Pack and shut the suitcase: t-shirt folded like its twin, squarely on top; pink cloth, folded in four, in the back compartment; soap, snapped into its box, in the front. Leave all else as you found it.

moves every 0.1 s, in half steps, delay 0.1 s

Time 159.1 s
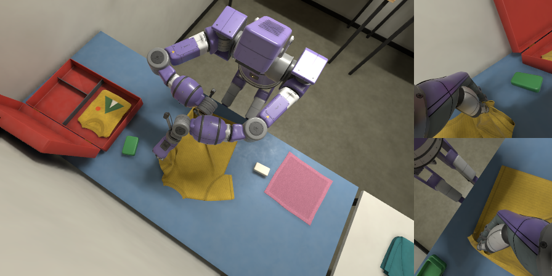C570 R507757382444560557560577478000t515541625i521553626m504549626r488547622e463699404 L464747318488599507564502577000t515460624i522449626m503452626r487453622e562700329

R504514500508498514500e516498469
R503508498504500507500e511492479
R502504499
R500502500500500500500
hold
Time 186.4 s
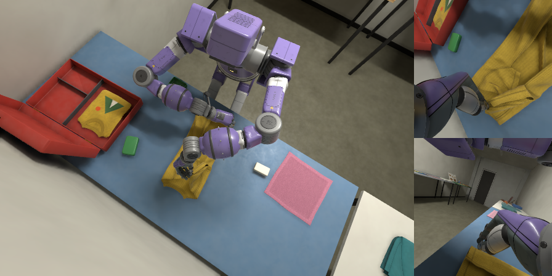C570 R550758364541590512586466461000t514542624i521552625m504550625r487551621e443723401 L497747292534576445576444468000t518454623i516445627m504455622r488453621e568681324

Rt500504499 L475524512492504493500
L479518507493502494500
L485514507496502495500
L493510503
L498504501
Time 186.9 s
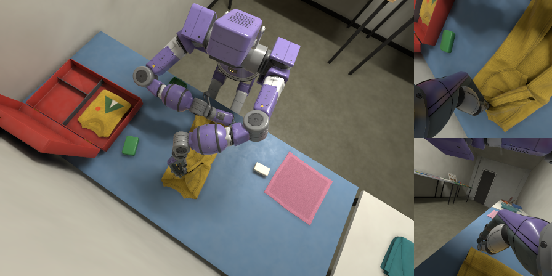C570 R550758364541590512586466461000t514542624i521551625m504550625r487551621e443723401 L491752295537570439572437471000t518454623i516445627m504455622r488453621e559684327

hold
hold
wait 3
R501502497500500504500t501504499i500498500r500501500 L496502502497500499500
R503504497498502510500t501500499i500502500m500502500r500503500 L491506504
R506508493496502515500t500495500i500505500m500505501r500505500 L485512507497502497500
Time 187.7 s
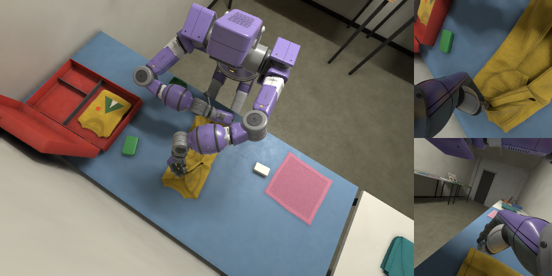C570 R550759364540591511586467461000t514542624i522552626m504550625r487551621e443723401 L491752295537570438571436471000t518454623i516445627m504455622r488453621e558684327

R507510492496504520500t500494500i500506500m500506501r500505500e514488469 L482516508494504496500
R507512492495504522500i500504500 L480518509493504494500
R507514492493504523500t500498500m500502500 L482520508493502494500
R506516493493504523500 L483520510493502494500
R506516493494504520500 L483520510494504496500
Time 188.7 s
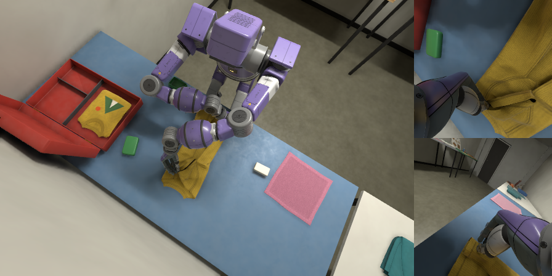C570 R552766361508600502591494459004t515537624i521556626m504556625r487557621e453721388 L482762299539560430565428474000t518454623i516445627m504455622r488453621e547692334

R501512497498500510500 L493514503e493518508
R502508499498500505500 L496508502497502499500
L498502501
hold
hold
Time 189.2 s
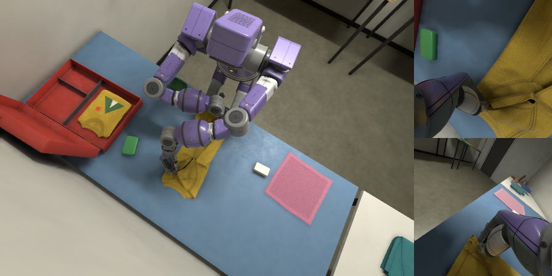C570 R552769360500600500591500459004t515537624i521556625m504556625r487557621e456721385 L481765300539558429564427475000t518454623i516445627m504455622r488453621e545696335

hold
R497500503
R494502505
R490502507
R486502509499500498500
R485502509i501500500
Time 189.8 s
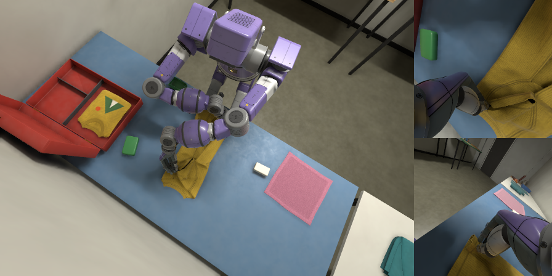C570 R551770361500600500591500459004t515537624i521556625m504556625r487557621e455721386 L481765300539558429564427475000t518454623i516445627m504455622r488453621e545696335

R483502510498500496500
R485500509498500496500
R483500510498500496500
R483500510497500495500
R483502510497500495500
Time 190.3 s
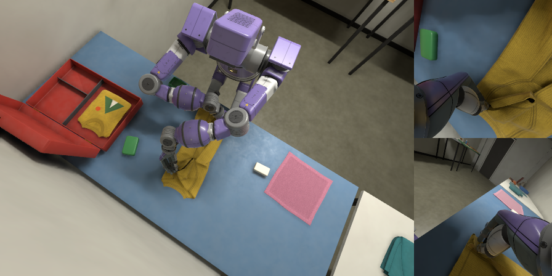C570 R547770363503600499591497459004t515537624i521556625m504556625r487557621e450722391 L481765300539558429564427475000t518454623i516445627m504455622r488453621e545696335

R482500508497500495500
R484500508497500495500
R485500507
R489502505499500498500
hold
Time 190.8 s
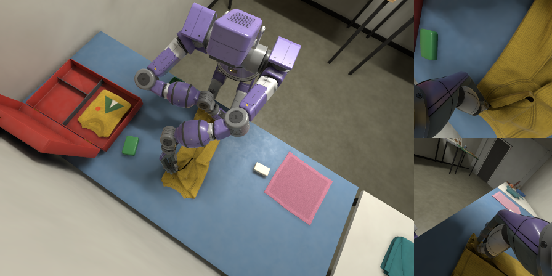C570 R542770365507600496591492459004t515537624i521556625m504556625r487557621e445722398 L481765300539558429564427475000t518454623i516445627m504455622r488453621e545696335

hold
hold
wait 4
R500494500t500494500i500506500m500506500r500506500 L495500503502498499500t499485493i504518493m500498500r500498501
R500488500t500489500i500512500m500511500r500510500 L490500507t498501499i504506498m500487503r499488502e491512509
R499480498499500498500t500484500i499516500m500516500r500515500 L485496509t496520501i503487499m500477503r499479501e489514510
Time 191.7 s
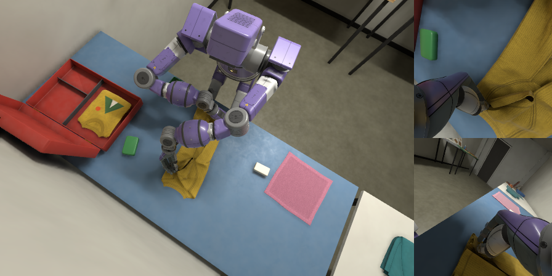C570 R542770366508600496591492459005t515537624i522557625m504557625r487558621e444722398 L480765300539559429564427475000t519454623i518445627m504455622r488453622e544696336

R499474498t500486500i499513500m500513500 L480494509502500504500t493526501i500482499m500474502r499477500e491512509
R496468495504504498500i500508500r500509500 L478488510504498505500t496525501i500480499r501484499e493506510
R491462491505508497500t500496500 L481482511506498508500t499512500i500489499m500491500r501491499e495504503
R484462490505512497500 L482476513507496510500i500497499e504502498
R478464490505512497500 L485472511506494513500e510502493
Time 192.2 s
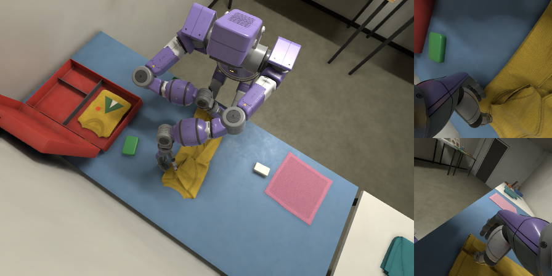C570 R541763365509600498590491456039t515520624i521574625m504574625r487574621e443718397 L476763303538562431566430473041t515481624i521425626m504427625r487427622e542698338

R481476493504510500500 L493478508505494511500e509506491
R489488494503508501500 L501484502504494509500e515506489
R492496497503506501500 L506488499504492509500
R489496496502508499500 L508484498504490509500
R486496493502510499500 L508480498506488513500
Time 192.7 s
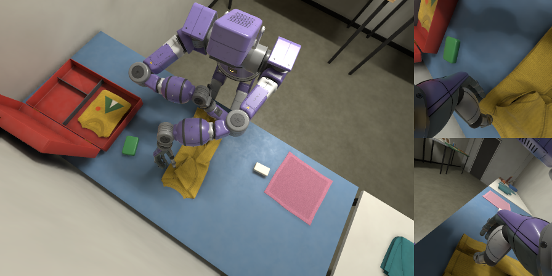C570 R537757363509600500585492449040t515519624i521574625m504574625r487575621e441714399 L474758304536569437574438474041t515481624i521426625m504426625r487425622e545699335

R481494493504512500500 L512478501507486515500
R479494492504514500500 L518476501508482518500
R476492491504514500500 L521474502509480520500
R473492490504516500500 L525474502510480522500
R471492489507516501500 L528476503510480522500
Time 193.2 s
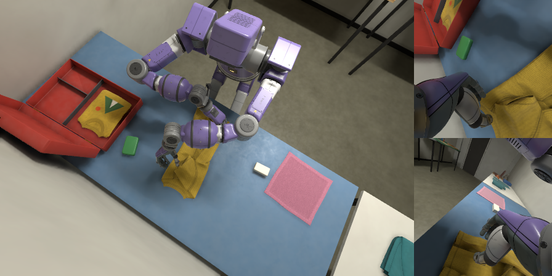C570 R532756362510599502579493440040t515519624i521574625m504574625r487575621e438713402 L478752305533577446585450482041t515481624i521426625m504426625r487425622e554698330

R471494489507516501500e488484512 L530480504510478522500
R470494487505518502500e486482513 L531480505512478521500
R471494489504518500500 L531484505511478519500
R469496490504518500500 L534488506511478519500
R467498491505520502500 L534492506511476519500
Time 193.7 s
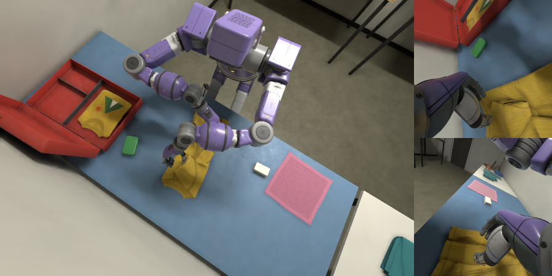C570 R525754359510599506569497428040t515519624i521574625m504574625r487575621e435709406 L485747306527587459595469495041t515481624i521426625m504426625r487425622e568699324

R467498491504520505500 L536496506511476519500
R466496489504520505500 L540498506513474518500
R464498488504522505500 L548500504514474516500e563510493
R462498489503524505500 L553500504514472516500e566508496
R460498490503524505500 L559500504514472516500
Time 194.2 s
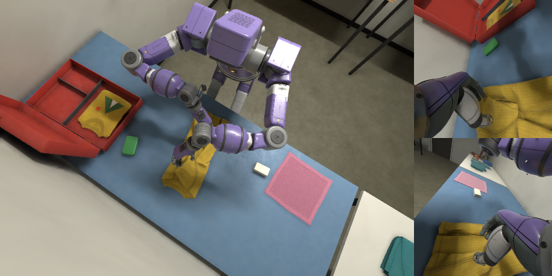C570 R516753356509599508555502417040t515519624i521574625m504574625r487575621e433708410 L495746309519595474598485514041t515481624i521426625m504426625r487425622e583703321

R460498490503524505500 L560500505513474514500
R460500490503524505500 L561500507512474512500
R460498490501524506500 L560502512514472511500
R460498490501524506500 L559502517514472511500
R465498490500524504500 L553504524513476509500
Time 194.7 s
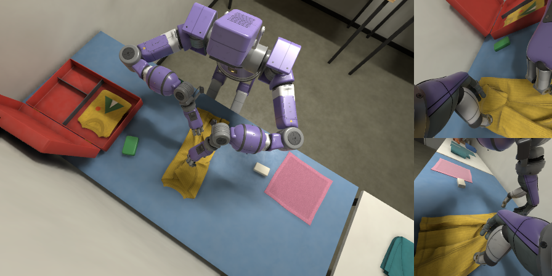C570 R505753354506599508535506407040t515519624i521574625m504574625r487575621e431706414 L510746311511599489593494537041t515481624i521426625m504426625r487425622e602706323

R466500489500524504500 L547502529510476508500
R469502490498522505500 L543508540510478507500
R474504492498522505500 L539514546509480505500
R479506492497520503500 L534522550508482503500e532508512
R481506493499518503500 L532526549507484501500
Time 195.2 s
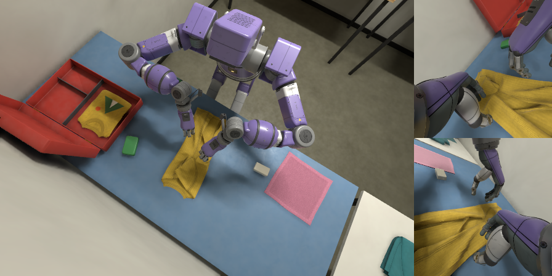C570 R497753351503600507515506401040t515519624i521574625m504574625r487575621e430706417 L522748320504600499584497555041t515481624i521426625m504426625r487425622e615709326

R484506494499514503500 L528526546505486502500
R489506496498512501500 L526522541505490502500
R492506497498508501500 L520518533503492503500
R493504499498506501500 L513514523503494501500
L506508513
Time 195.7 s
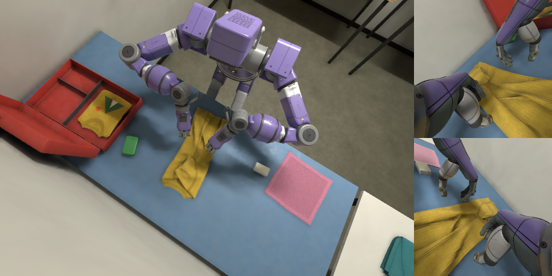C570 R493754350503600505503505400040t515519624i521574625m504574625r487575621e430707417 L529754331502600504577496564041t515481624i521426625m504426625r487425622e621712329

L502502504
hold
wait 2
B499500500
B491500500
B476500500
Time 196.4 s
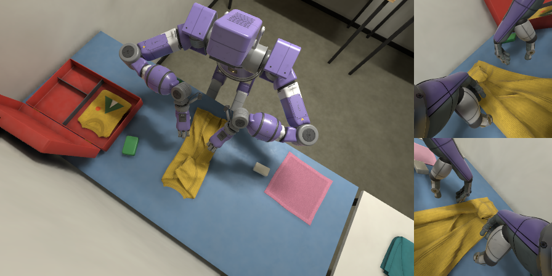C570 R493755350503600504501504400040t515519624i521574625m504574625r487575621e430707418 L529755333502600505576495565041t515481624i521426625m504426625r487425622e621713330

B459500501
B449500501
B447500501
B452500500
B466500500
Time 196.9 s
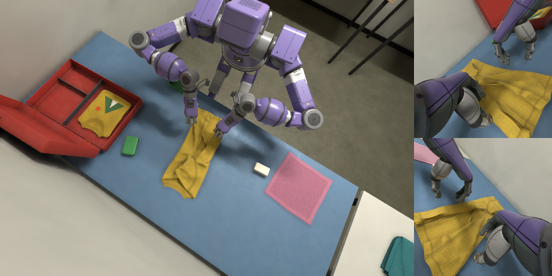C570 R503754370503600504502504400040t515519624i521574625m504574625r487575621e438707435 L539754353502600505576495565041t515481624i521426625m504426625r487425622e630713348

B482500500
hold
hold
hold
hold
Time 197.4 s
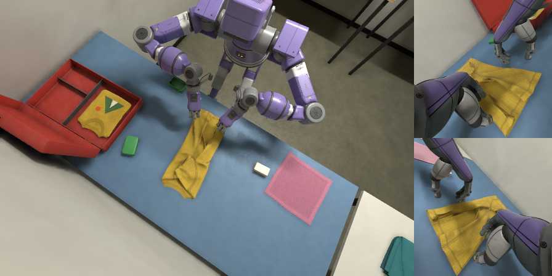C570 R505755375503600504502504400040t515519624i521574625m504574625r487575621e442708444 L542755359502600505576495565041t515481624i521426625m504426625r487425622e634713356

hold
hold
hold
R504504505 L501504506
R510510508498500501500 L501510513498500501500
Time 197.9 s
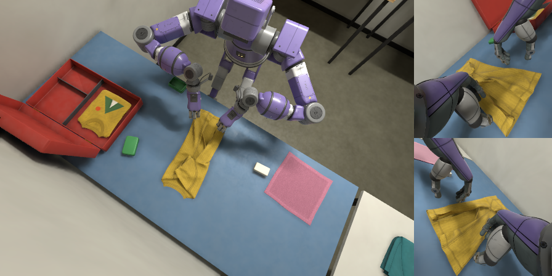C570 R505755376503600504502504400040t515519624i521574625m504574625r487575621e442707444 L542755359502600505576495565041t515481624i521426625m504426625r487425622e633713356

R516518515496500502500 L504520518496500502500
R518524516495500503500 L504526522495500503500
R518526516 L506528522495500503500
R516528515497500503500 L505528520
R510530513497502503500 L504530514496500500500
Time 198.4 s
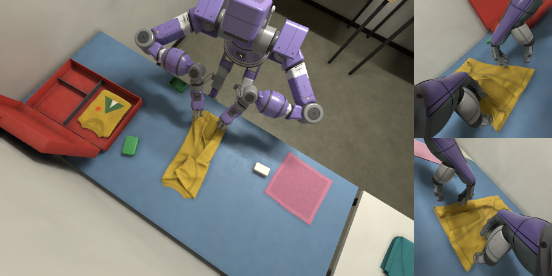C570 R509760379501600501502501400040t515519624i521574625m504574625r487575621e443712444 L543760364500600501576499565041t515481624i521426625m504426625r487425622e634716358

R507532510 L503530512
R503534507 L502530508
R503534505 L501530506
R502528504 L502526504
R501520502 L501520502
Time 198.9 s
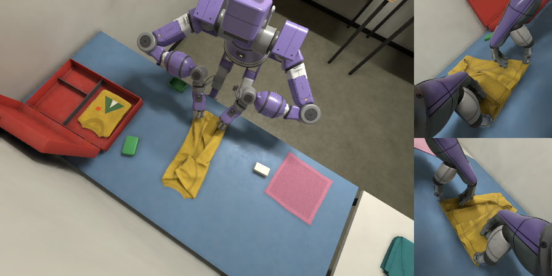C570 R511768381500600500501500400040t515519624i521574625m504574625r487575621e445717445 L543768366500600500576500565041t515481624i521426625m504426625r487425622e635721360

R500510500
hold
L500500500
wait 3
R500504500 L500502500
R500506500 L500506500
R500508500 L500508500
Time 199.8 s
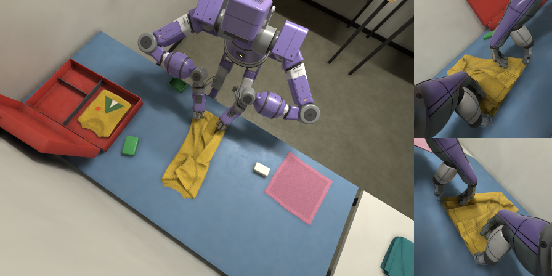C570 R511770381500600500501500400040t515519624i521574625m504574625r487575621e445719445 L543770366500600500576500565041t515481624i521426625m504426625r487425622e635722361

R500506500 L500506500
R500506500 L500506500t500499500
L500506500
Rm500501500
L502506499m500499501
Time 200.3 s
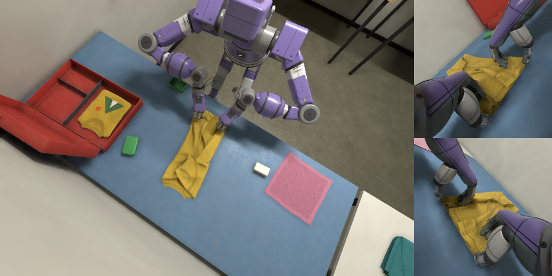C570 R511771381500600500501500400040t515519624i521574625m504574625r487575621e445719446 L543771366500600499576500565040t515481624i521426625m504426625r487425622e635723361

R500506500i499501500
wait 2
R498506501
hold
Rm500502501 Lm500498501
hold
Rt500502500i501499501m500499501r500498500 Lt500498500i500501500m500501501r500503500
R499506498t500505500i501496500m500496500r500495500 L499506498t500495500i500504500m500504500r500505500
R498506496i500495500m500495500 Lr500505500
R500506496t500504500i500494500m500495500r500495500 L497506497t500496500i500504500m500504500r500505500
R500506496t500504500m500495500r500495500 L497506497t500496500i500504500m500504500r500505500
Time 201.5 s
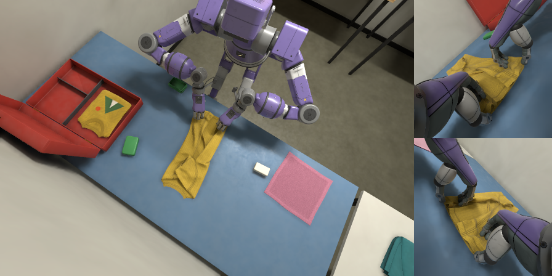C570 R511771381500600499501499400034t515523624i521572625m504571625r487571621e445719446 L543771366500600499576501565034t515477624i521428625m504429625r488429622e635723361

R500506496t500504500i500495500m500495500r500495500 L497506497r500505500
R498508496t500504500i500494500m500495500r500495500 L497506497t500496500i500503500m500503501r500505500
R498506496t500504500m500495500r500495500 L496506495t500496500i500503500m500503501r500506500
R498506496t500504500i500495500m500495500r500495500 Lt500496500i500503500m500503501r500506500
R500508496t500504500i500494500m500495500r500495500 L497506497t500496500i500503501m500503501r500506500
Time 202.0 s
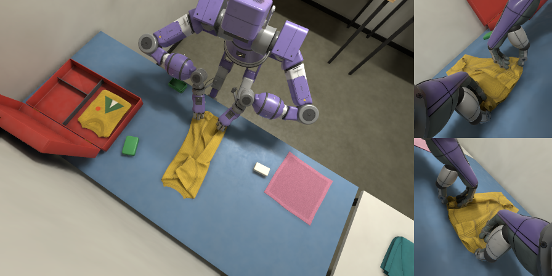C570 R511771379500600499501499400022t515528624i521565626m504564625r487564621e446719445 L542771365500600499576500565024t515473624i521434625m504434624r488436622e634723361

R500508496t500504500i500494500m500495500r500495500 L497506497t500496500i500503501m500503501r500506500
R498506496t500504500i500494500m500495500r500495500 L496506495t500496500i500504500m500503501r500506500
R499506498t500505500i500494500m500495500r500495500 Lt500495500i500506500m500504501r500506499
R498508496t500505500i500493500m500495500r500495500 L497506497t500495500i500505500m500504501r500506499
R498508496t500505500i500493499m500495500r500495500 L497506497t500494500i500505500m500504501r500506500
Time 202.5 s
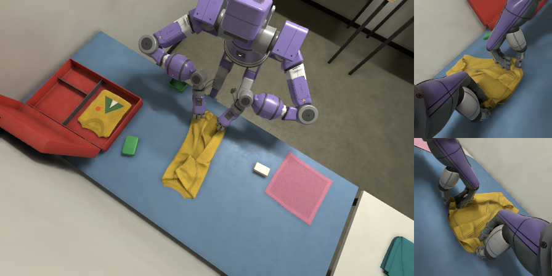C570 R511771378500600499501499400009t515533625i521558626m504556625r487556622e446719444 L541771364500600499576500565015t515469625i521439625m504440625r487445622e633723361

R499508498t500506500i500492499m500495500r500495500 Lt500493499i500506499m500505500r500505500
Rt500507499i500493498m500495500r500495500 L499506498t500497499i500506500m500505500r500504500
Ri500498499m500494500r500495500 Li500506500m500505500
R499506503t500510497i499494498m500497499 Li500507499m500499500
Rt502522492i499488495m501495496 Li500508498m500499500
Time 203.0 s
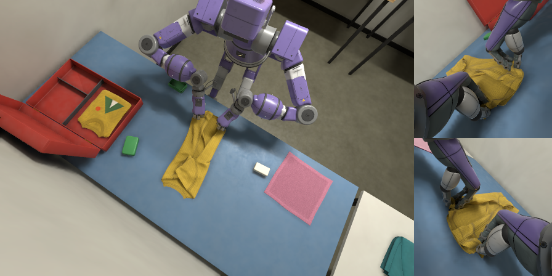C570 R511771377500600500501500400002t515535626i521552626m504551626r487548622e446719443 L540771364500600499576500565008t516468625i521446626m504445626r487452622e632723360

Rt503532486i498481492m501492494 Lt500485496i499508497m500503498
Rt504535483i498480490m501490494 Lt502474491i499513494m500507497
Ri497480491 Lt504465485i498518491m501510496
hold
hold
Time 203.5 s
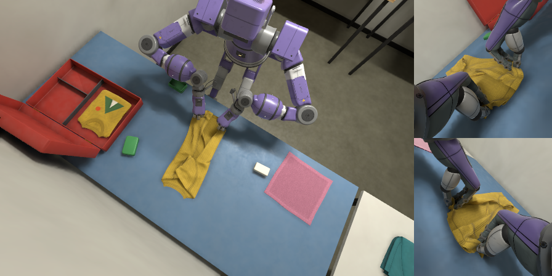C570 R511771377500600500501500400000t515536625i521551626m503552626r487547622e446719443 L540771364500600500576500565003t516466625i522449626m504447624r487452622e632723360

Lt503467485
Lm500508496
hold
Li498520491m500509496
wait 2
R499498498 L501498497502498499500t504467485
R499490498504502498500 L500490496504498498500
R497478495505502497500 L497478495506496499500
